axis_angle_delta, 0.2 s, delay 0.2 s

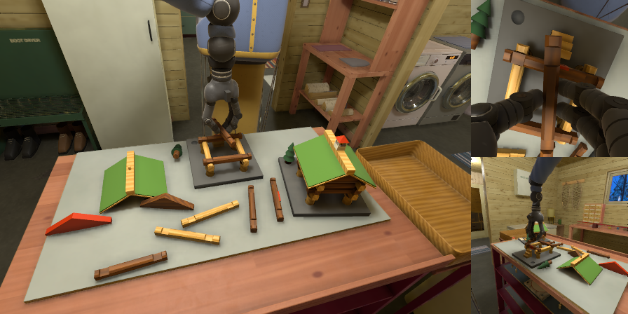R 604 -49 152, -1 1 -100, -49 87 1, 13, tips 0 -18 176, 15 17 179, -15 18 178. Base. Camera 1296 -7 617, -76 1 -65, -2 100 5

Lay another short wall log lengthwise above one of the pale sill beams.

position: 3.8 -4.6 -0.4; rotation: -0.01 -0.03 -1.00 12.2; gripper: 0.0; thumb: 0.0 1.1 -0.4; index: 0.0 -1.0 -0.3; middle: 0.0 -0.8 -0.3
base: 0.0 0.0 0.0
